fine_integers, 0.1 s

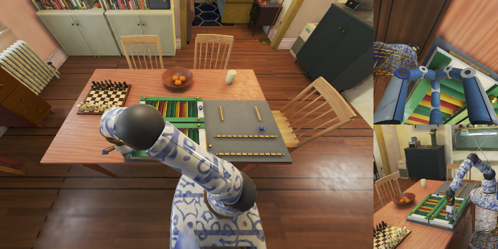R 279 454 77, 0 1 -100, 100 -1 0, 0, tips 0 -6 130, 6 3 130, -6 3 131. Base. Head 0 57. Camera 9 150 784, 54 0 -84, 0 -100 0
27890,45412,7682,-22236,-22101,-164,0,0,-641,13023,595,320,13049,-571,299,13053,0,0,0,-14,10014

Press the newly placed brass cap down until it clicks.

27841,45338,6809,-22248,-22112,-81,1198,0,880,11877,-1459,-897,11095,1550,-924,11094,-3,0,0,-11,10003
